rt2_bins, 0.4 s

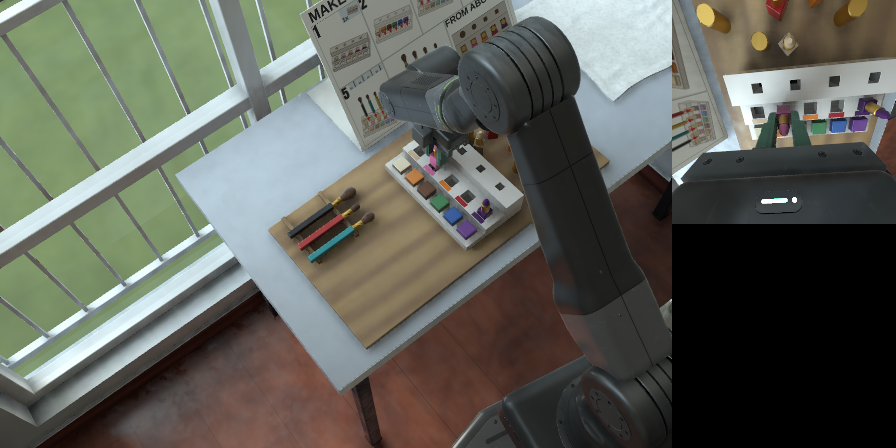R 609 -5 78, 0 0 -100, -98 -21 0, 19. Base. Camera -56 379 1251, 46 -12 -88, -42 -90 -10

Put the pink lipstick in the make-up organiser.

0 128 130 123 126 127 130 255 128 128 128
